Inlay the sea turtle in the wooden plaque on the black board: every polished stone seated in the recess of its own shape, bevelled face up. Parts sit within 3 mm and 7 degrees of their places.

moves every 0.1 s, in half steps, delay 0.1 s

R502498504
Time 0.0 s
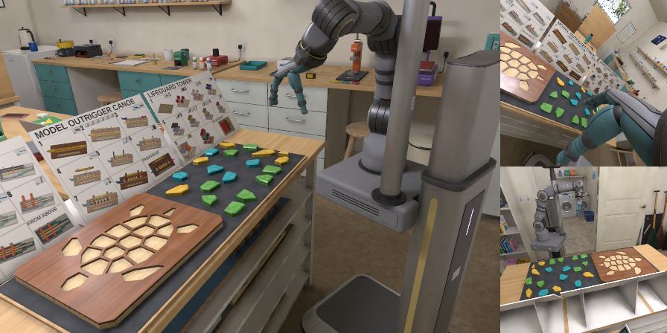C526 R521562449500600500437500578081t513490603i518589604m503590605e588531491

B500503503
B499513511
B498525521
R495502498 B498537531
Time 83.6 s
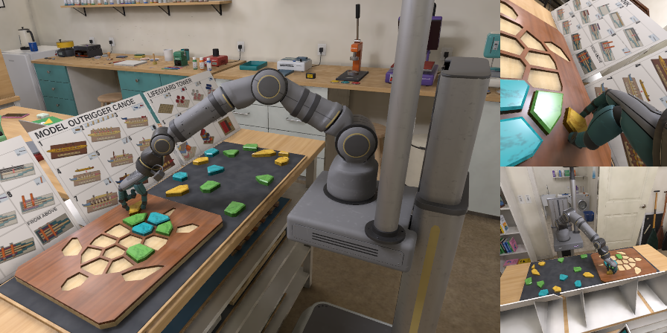C526 R415638471500600500400500493020t512516604i512560606m505538553e512558481

R502458506t500497500i500502500
R510448521500510500500t500492500i500509500m500499503
R517448541500518500500t501491500i501511500m500500505
R529462567500530500500m500500505
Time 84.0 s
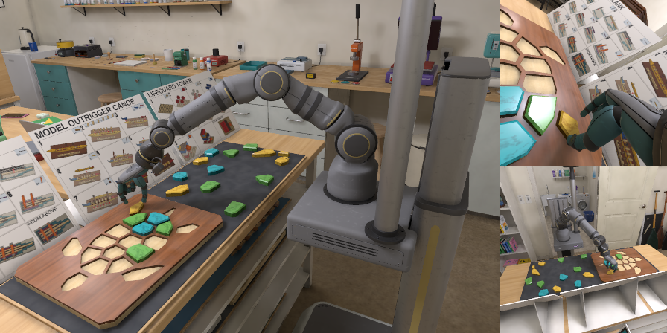C526 R416632472500600500400500495027t512511604i512565606m505537555e514556480

R539480591500540500500t501497500m500500505
R550492616500552500500m500499504
R557496633500560500500m500499503
R562498645500566500500
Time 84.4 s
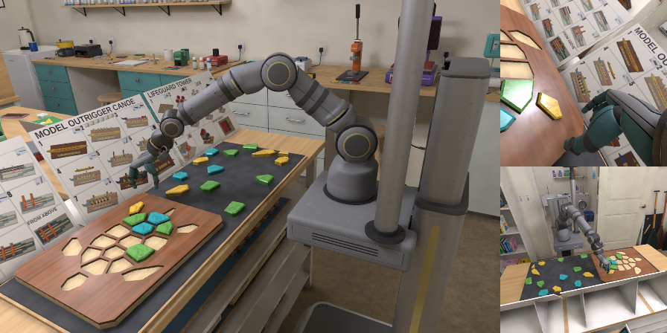C526 R422629487500600500402500518035t513507604i513572606m505537561e518549480

R563498649500568500500m500500501
R564498651500568500500
R564498651500568500500
R566500649502568499500
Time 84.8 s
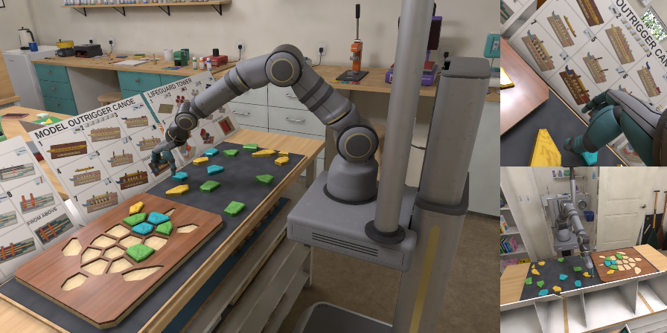C526 R432628510500600499415500553035t513507604i513572606m505537562e522545479

R564500651502568499500
R564500651502568499500
R563500649502568499500
R559510639502564499500
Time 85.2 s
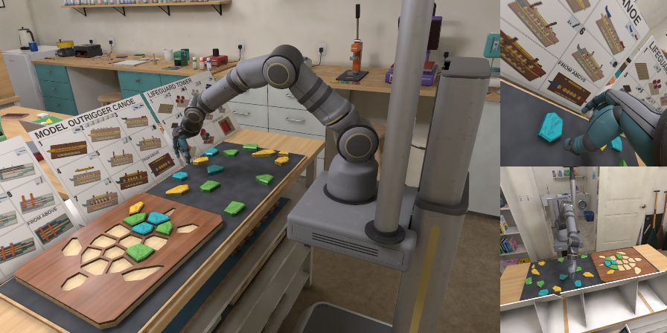C526 R442628534500600499441500581035t513507604i513572606m505537562e521546480

R553524626503558500500
R544538600501546502500
R533544575501534502500
R521542545
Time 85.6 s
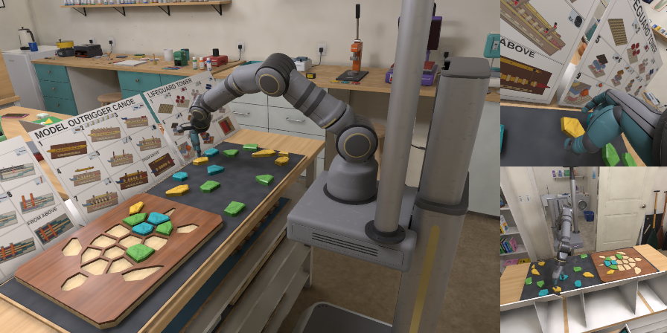C526 R450632554500600500469500595035t513507604i513572606m505537562e517552484

R510534523500510500500
R505522509
hold
hold
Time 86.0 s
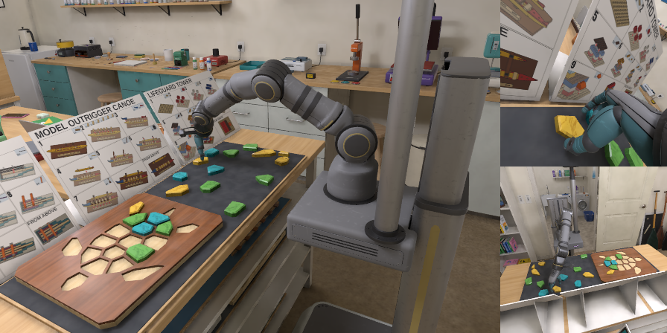C526 R452638558500600500475500597035t513507604i513572606m505537562e514557486

hold
hold
R500516500t500505500i500496500
R500532500
R500530500t500505500i500496500
